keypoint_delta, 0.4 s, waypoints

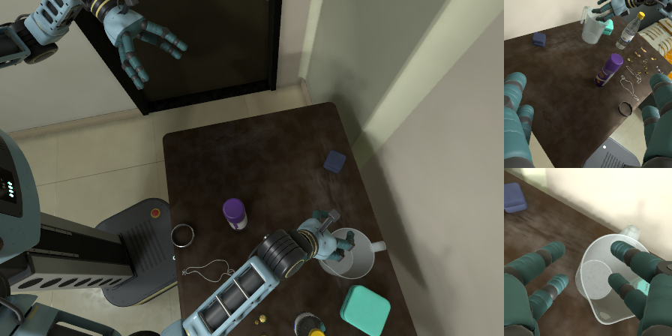R 174 717 107, 63 72 30, 60 -21 -77, 42, tips 19 -29 131, 19 29 131, -19 29 131, -19 -29 131. L -222 530 450, 65 53 -54, -47 -28 -84, 112, tips 19 66 131, 19 -66 131, -19 -66 131, -19 66 131. Camera 922, -3 94 35, 100 3 0

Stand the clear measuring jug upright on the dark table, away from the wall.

R502510502497501504503499497t500500500i500501500m500501500r500499500 L500500500499500500500500500
